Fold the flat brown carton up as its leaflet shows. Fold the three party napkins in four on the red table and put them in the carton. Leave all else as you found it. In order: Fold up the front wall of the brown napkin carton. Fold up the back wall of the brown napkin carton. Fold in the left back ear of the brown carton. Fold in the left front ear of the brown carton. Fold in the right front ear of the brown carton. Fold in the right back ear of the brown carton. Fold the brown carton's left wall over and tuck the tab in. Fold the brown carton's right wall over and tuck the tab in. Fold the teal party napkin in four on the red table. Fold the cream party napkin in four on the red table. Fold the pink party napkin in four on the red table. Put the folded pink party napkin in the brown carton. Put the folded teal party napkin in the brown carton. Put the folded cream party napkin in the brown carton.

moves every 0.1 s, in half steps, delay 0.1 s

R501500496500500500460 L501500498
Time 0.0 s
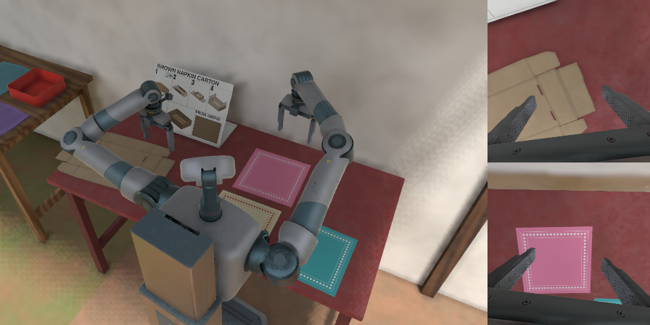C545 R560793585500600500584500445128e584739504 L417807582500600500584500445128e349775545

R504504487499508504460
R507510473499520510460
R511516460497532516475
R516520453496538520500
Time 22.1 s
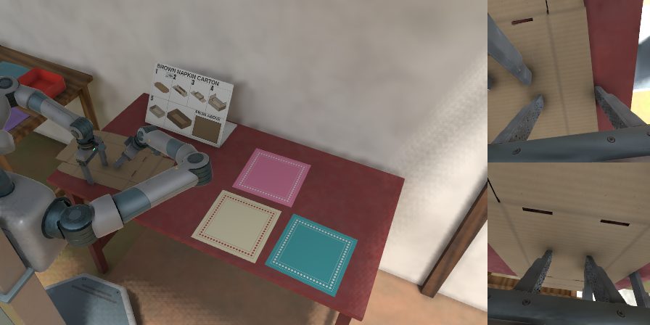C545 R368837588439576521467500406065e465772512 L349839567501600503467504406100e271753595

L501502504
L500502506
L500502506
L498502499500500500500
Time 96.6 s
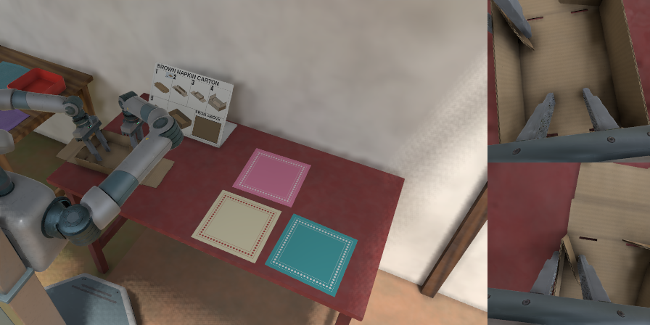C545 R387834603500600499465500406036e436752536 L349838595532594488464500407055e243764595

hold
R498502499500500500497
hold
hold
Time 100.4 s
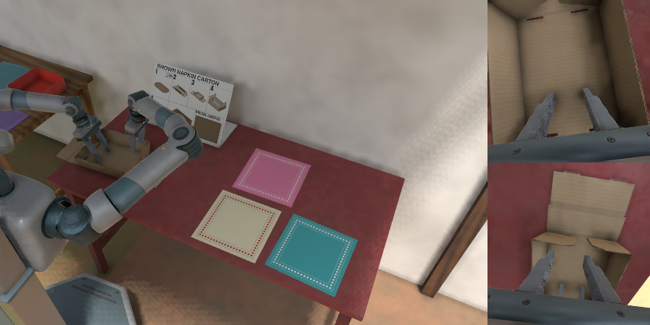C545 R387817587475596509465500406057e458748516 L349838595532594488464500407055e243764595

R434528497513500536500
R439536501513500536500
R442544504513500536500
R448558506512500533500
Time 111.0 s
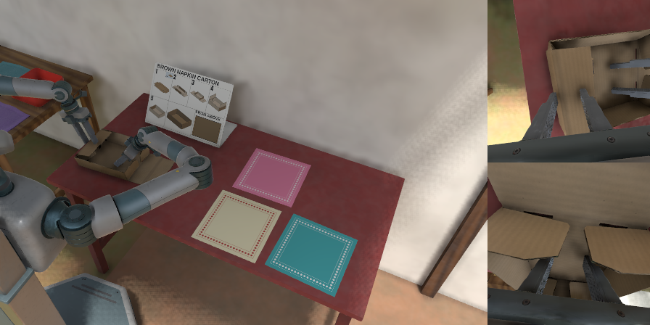C545 R369837588439576523465500406057e466775510 L336823600525596491590473466045e237745590

L489498503
L486496504
L485496506
L486498504
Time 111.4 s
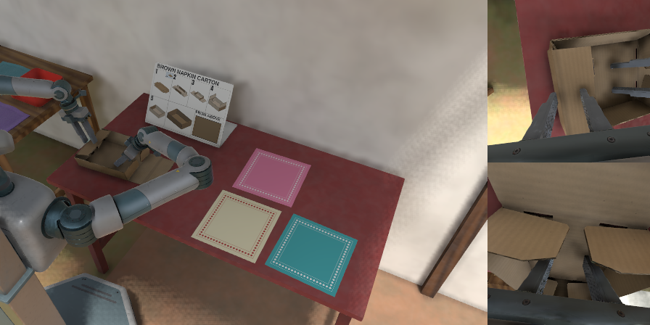C545 R369837588439576523465500406057e466775510 L335822601525596491590474466045e236745589

hold
hold
hold
hold
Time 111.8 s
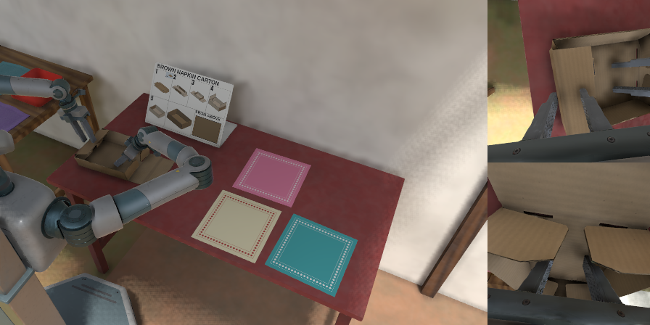C545 R369837588439576523465500406057e466775510 L334821601525596491590474466045e236745589

L496510501500500500497e503492499
L497514501
L498520499500500500496
L498526499
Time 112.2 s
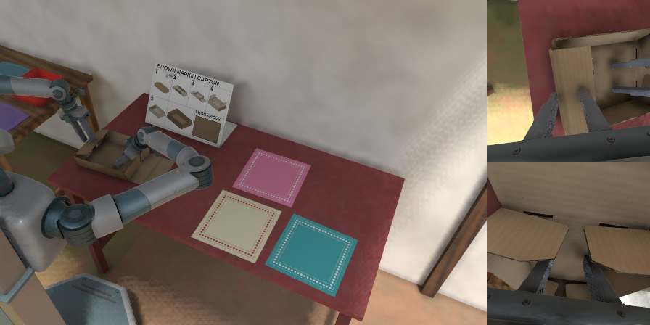C545 R369837588439576523465500406057e466775510 L335822601525596491590473466038e236744589

L497530501
L496534501499500502497
L496540501
L496544501
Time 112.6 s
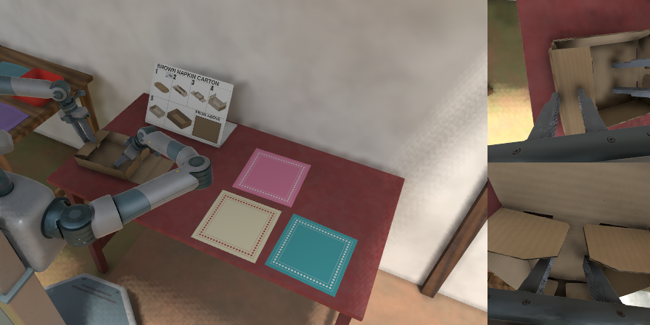C545 R369837588439576523465500406057e465775511 L335822601525596491590473466035e236744589

hold
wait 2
L497528501
L498512499
L498502499
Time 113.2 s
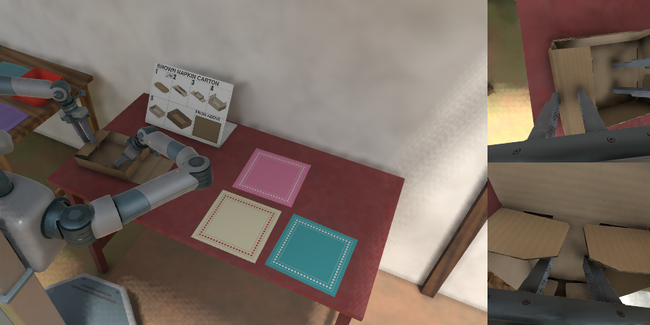C545 R369837588439576523465500406057e466775511 L335822601525596491590474466035e236745589

L498496499500500500511
L493496502
L488498504
L488502504
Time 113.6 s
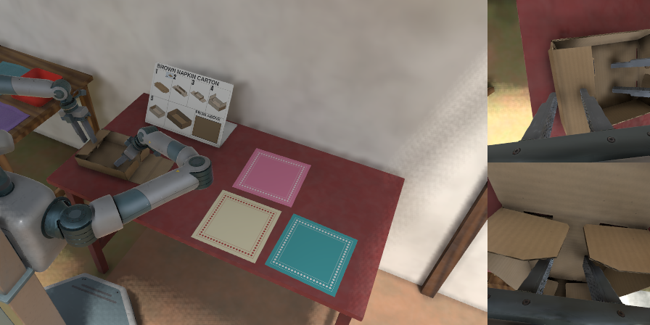C545 R369837588439576523465500406057e466775510 L335822601524597491590474466046e236744589

hold
hold
hold
hold
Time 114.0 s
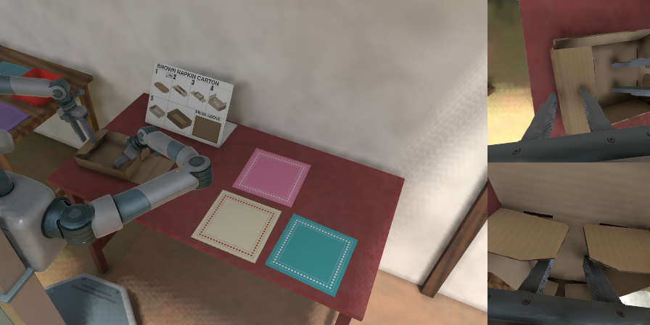C545 R369837588439576523465500406057e466775510 L334821601525596491590473466046e235744589

L497512501
L497516501
L497520501
L496522501
L496524501
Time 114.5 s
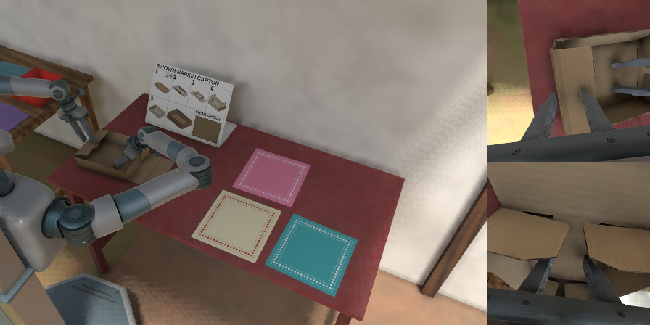C545 R369837588439576523465500406057e466775510 L334822601525596491590473466046e235745589

L495526503
L495526503
L493526502e502500501
L493524502e502500501
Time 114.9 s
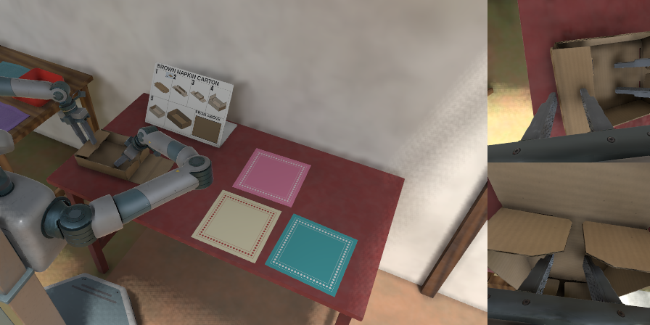C545 R369837588439576523465500406057e466775510 L334825601525596490590473466046e235747590

L493522502e506496500
Le502500501
hold
hold
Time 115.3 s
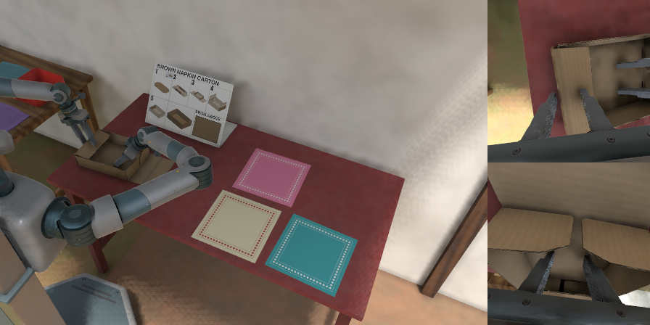C545 R369837588439576523465500406057e466775511 L334826601526596491590473466046e235747590

hold
L495516503
L495518503
L493522502
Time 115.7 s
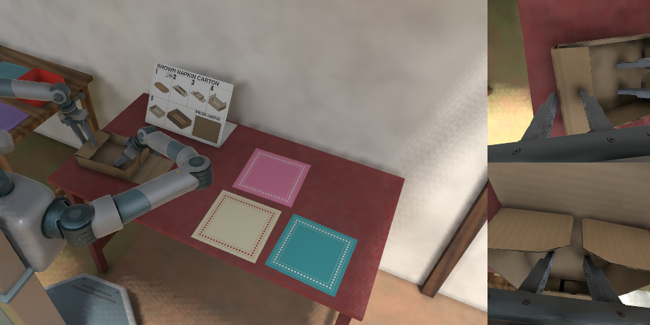C545 R369837588439576523465500406057e466775511 L334826601526596490590472466047e235747590

L493526502
L491528503
L491530503
L488530504
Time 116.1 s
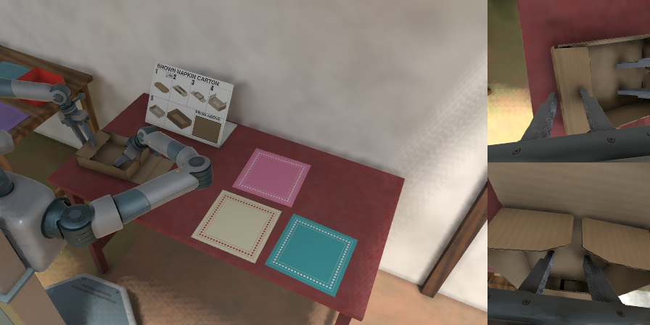C545 R369837588439576523465500406057e466775511 L334827601527596490590472466047e234748590

hold
hold
L491522503502500507493
hold
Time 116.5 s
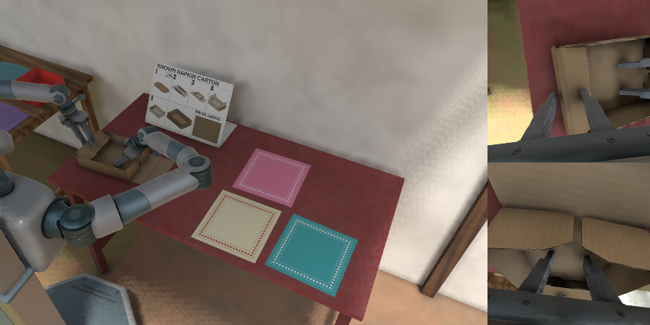C545 R369837588439575523465500406057e466775511 L334828601527596490590471466047e234748590

L491522503503500509493
L491524503503500511500
R498524499 L491524503504500512490
L491526503504500514490
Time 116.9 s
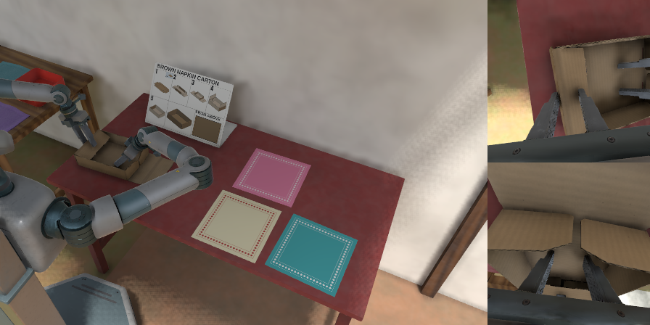C545 R368837588439575523465500406057e465775511 L334828601526596491590473466036e235748590

hold
L496510501502500507503
hold
hold
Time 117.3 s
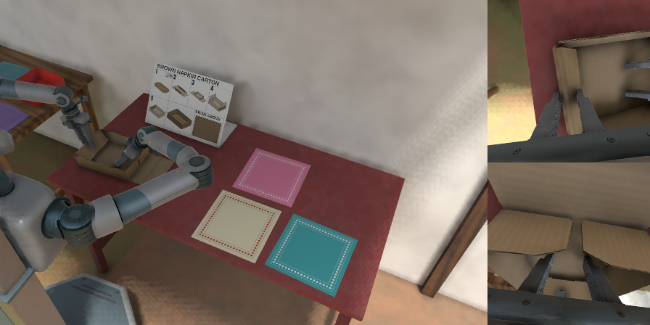C545 R368837588439576523465500406057e465775511 L333830601521597492591478466031e238747590

L497502501500500500500
hold
hold
L497504501
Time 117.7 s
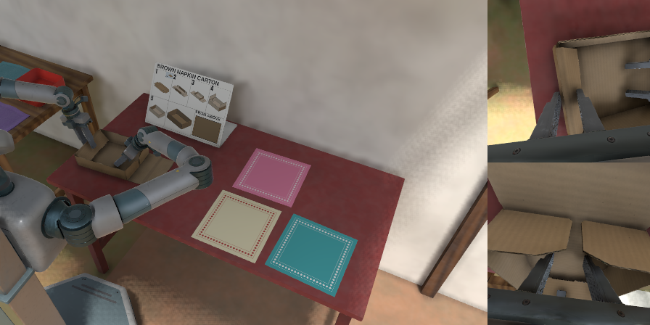C545 R368837588439576523465500406057e466775511 L333830601521597492591477466031e238747590

hold
L497504501500500500496
L497506501501500503500
L496510501502500507495
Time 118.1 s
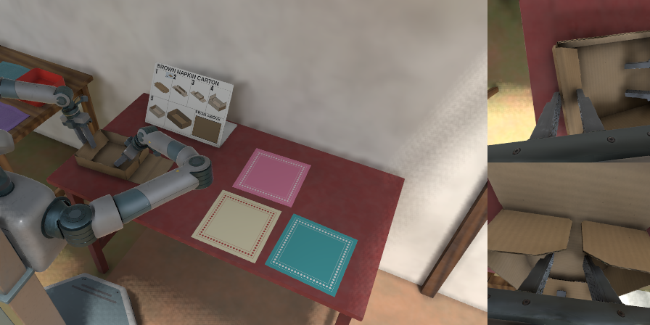C545 R368837588439576523465500406057e466775511 L333830601521597492591477466028e238747590

L496512501504500512500
L498514499506500515493
L496516501505500516500
L498518499505500516497
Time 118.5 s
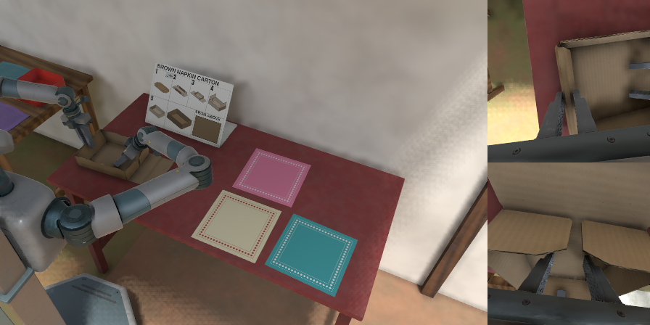C545 R368837588439576523465500406057e466775511 L332831602515599495592484465019e242745591

L497520501505500516500
L496522501506500515496
L496524501504500512500
hold
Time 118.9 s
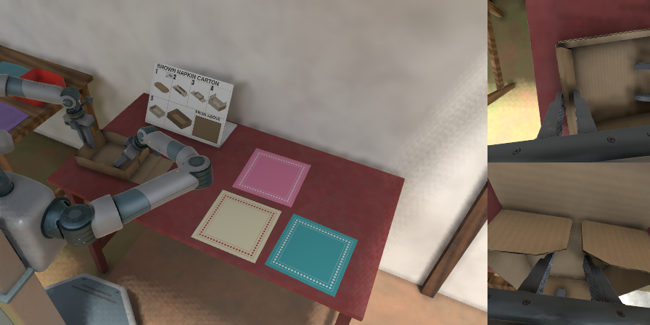C545 R368837588439576523465500406057e465775511 L332831602507600498593492465019e246743591

hold
hold
L493524502500500506505
L493524502503500509500
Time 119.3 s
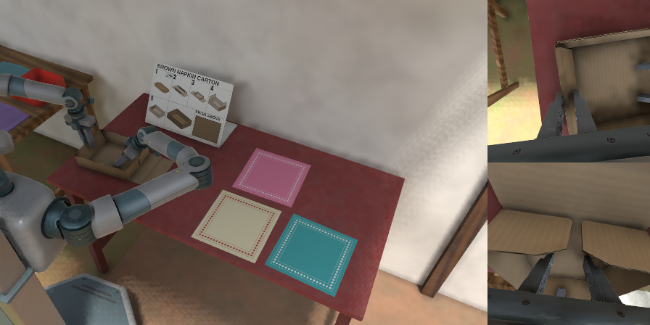C545 R368837588439576523465500406057e465775511 L332831602504600499593495465019e248742591

hold
L493524502501500509500
hold
hold
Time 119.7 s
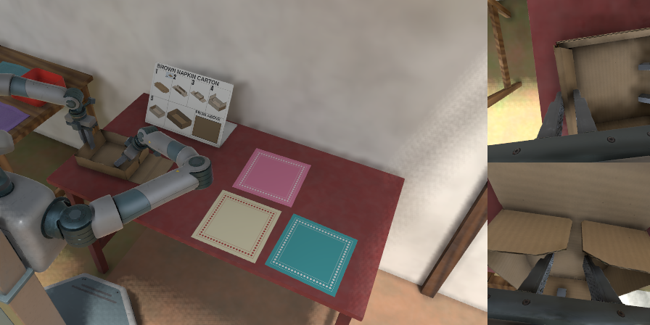C545 R368837588439576523465500406057e465775511 L332831602502600500594498465019e250741591

hold
L493518502
L493512502
L493508502
L493504502
L493502502
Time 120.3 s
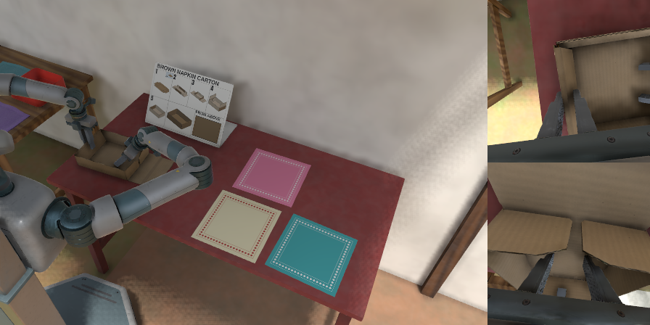C545 R368837588439576523465500406057e465775511 L332831602502600500594498465019e250741591

L493500502
hold
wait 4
L496500499501500504510
L501502498501500504511
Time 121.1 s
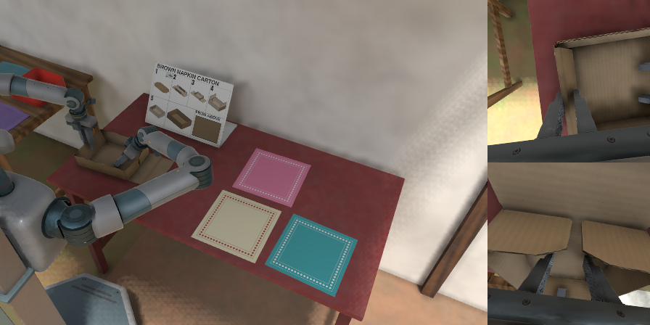C545 R368837588439576523465500406057e466775511 L332831602501600500594499465019e250741591

L503502497
L505508497
L503516499
L500524500e510502501
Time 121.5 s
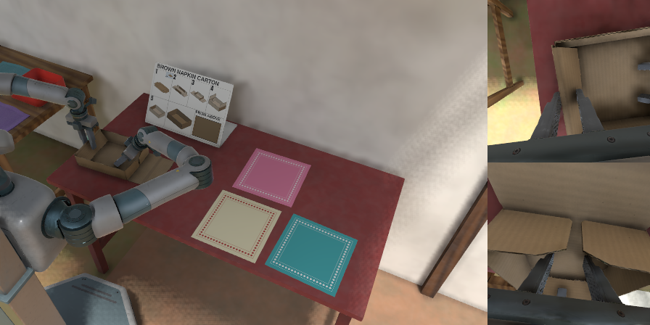C545 R368837588439576523465500406057e465775511 L333831601500600500594500465030e252741592

L497530501e508504503
L497532501
L497526501
L497520501
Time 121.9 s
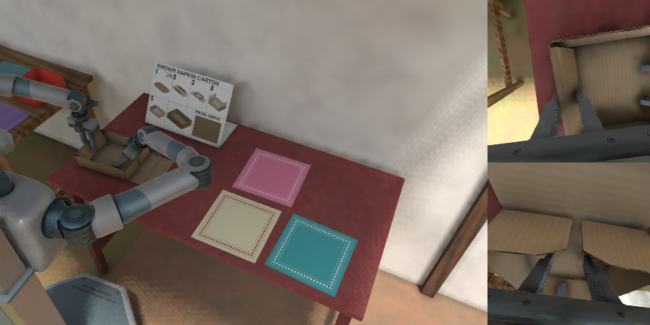C545 R368837588439576523465500406057e465775511 L333835601500600500594500465030e253742592

L497514501
hold
hold
hold
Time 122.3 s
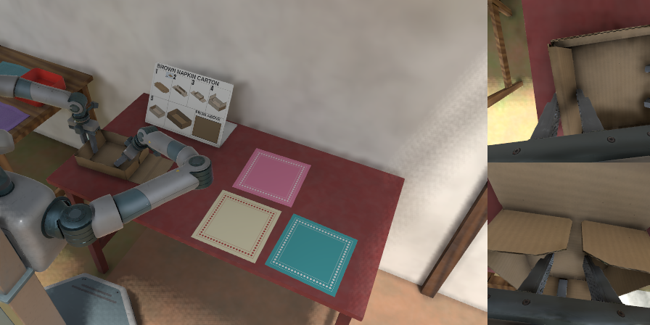C545 R368837588439576523465500406057e465775511 L333836601500600500594500465030e253743592

hold
L496504501500500500495
L493504502
L491504501500500500494
L491504503
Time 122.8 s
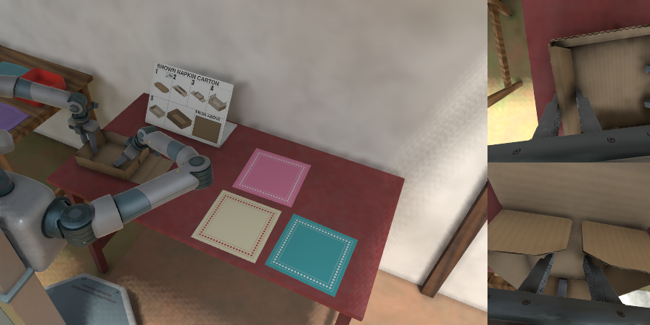C545 R368837588439576523465500406057e465775511 L333836601500600500594500465027e253743592

L491504503501500503494
L489504503
L489504503501500504494
hold
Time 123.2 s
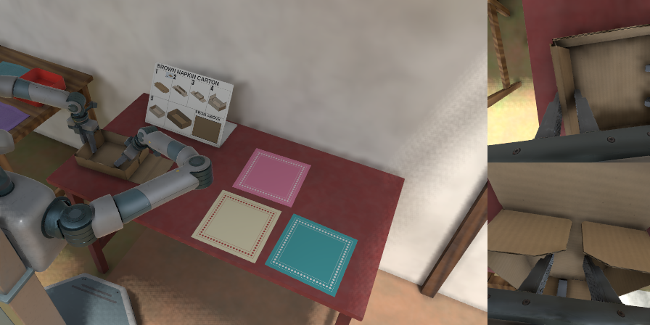C545 R368837588439576523465500406057e466775511 L333836602502600500593498465021e251743592

L491504503501500504494
hold
L493506502501500504494
hold
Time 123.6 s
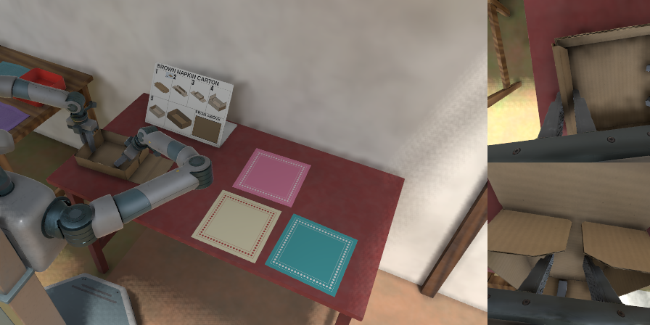C545 R368837588439576523465500406057e466775511 L332836602502600499593498465017e251744592

L496506501501500504494
hold
L497506501501500503496
hold
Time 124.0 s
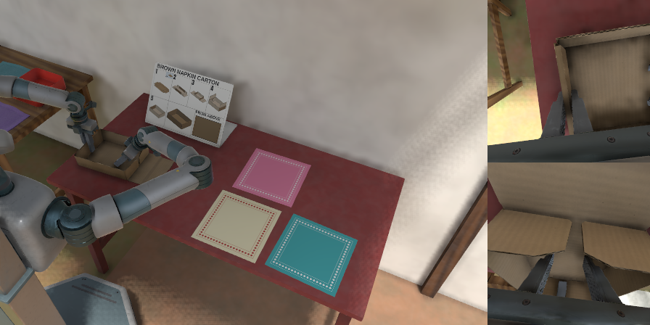C545 R368837588439576523465500406057e466775511 L331836602500600500594500465010e251743592

L498506499499500502497
hold
L500506500500500500497
hold
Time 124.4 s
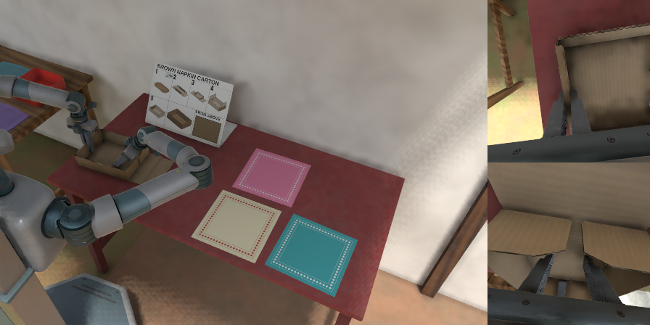C545 R368837588439576523465500406057e465775511 L331836602500600500594500465009e251743592

hold
L498506499
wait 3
L498508499
L498510499
L498512499
L498516499
L498518499
L498520499
L498522499
L498524499
L498526499
L498528499
hold
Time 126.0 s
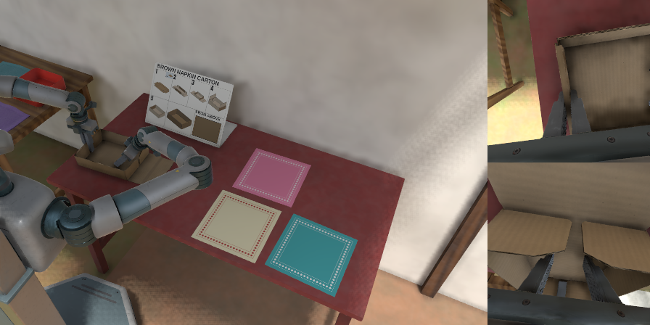C545 R368837588439576523465500406057e465775511 L331836602500600500594500465009e251744592

hold
hold
hold
hold
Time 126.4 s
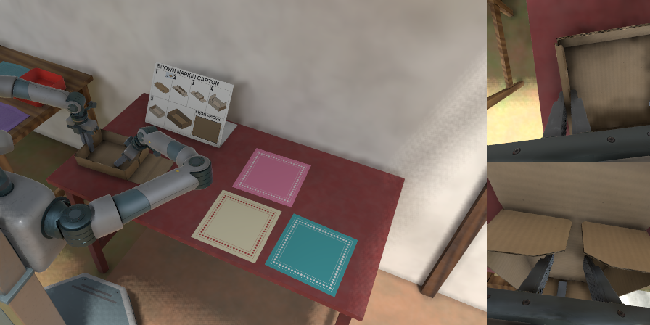C545 R368837588439576523465500406057e465775511 L331836602500600500594500465009e251744592

hold
hold
hold
hold
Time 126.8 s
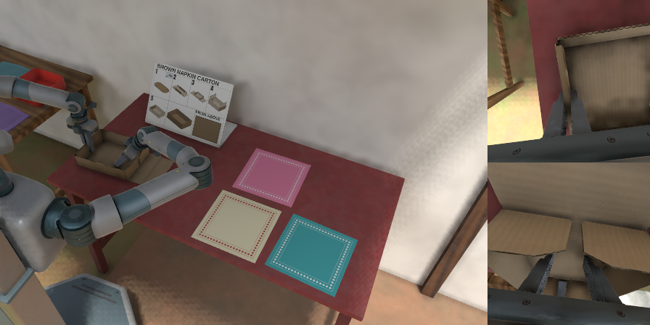C545 R368837588439576523465500406057e465775511 L331836602500600500594500465009e251744592

L498526499500500500505
L498524499500500500503
hold
hold
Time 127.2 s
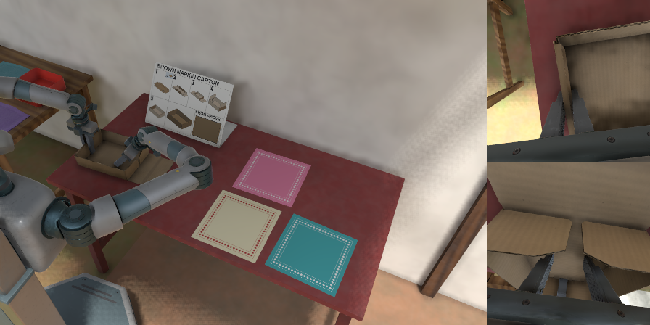C545 R368837588439576523465500406057e466775511 L331839602499600500593501464012e252745593

hold
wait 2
L497502501500500500508
L497498501
L499484502
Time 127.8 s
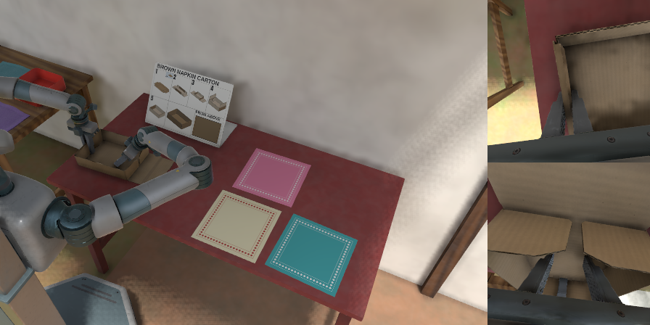C545 R368837588439576523465500406057e465775511 L331839602499600500593501464016e252745593

L499462502
L499440502e494462487
L500426500e493452483
L500424500e495454484
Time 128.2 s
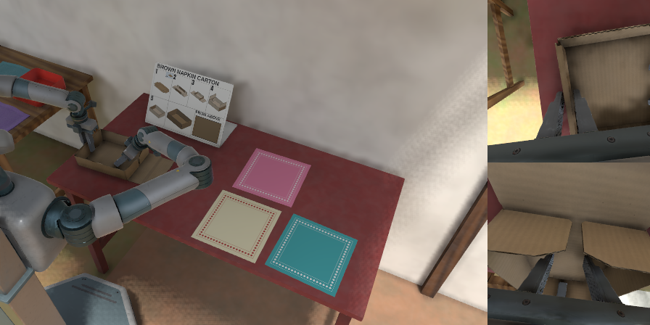C545 R368837588439576523465500406057e466775511 L331832602499600500593501464020e251740591

L501432498500500500480e497458484
L503452499
L503474499
R498526499 L503482499
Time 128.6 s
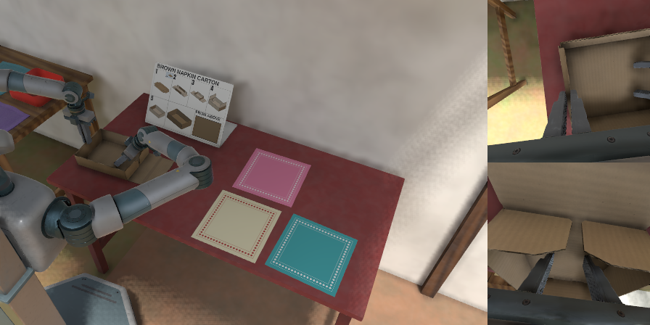C545 R368836588439575523465500406057e466775510 L332823602499600500593501465008e250736589

R498526499
L500496500
R498526499 L500494500
R498524499
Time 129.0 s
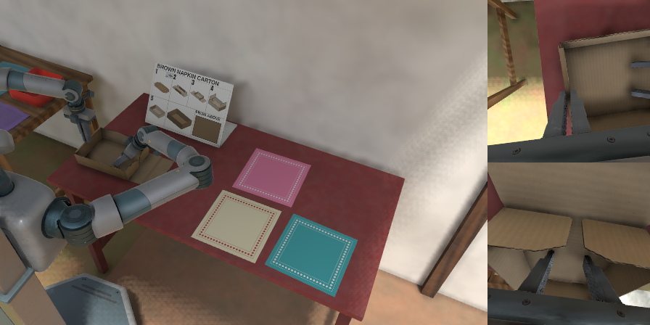C545 R368836588439575523465500406057e466774510 L332821602499600500593501465008e251735589

hold
hold
L498498499
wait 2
L498500499500500500508
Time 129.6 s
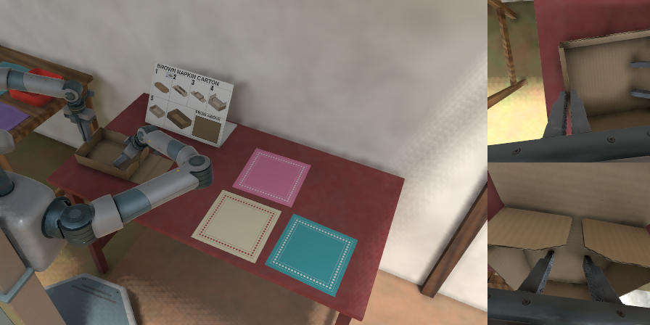C545 R368836588439576523465500406057e466774510 L332821602499600500593501465008e251735589

L498502499
L498504499500500500506
L498506499
L498506499499500497505
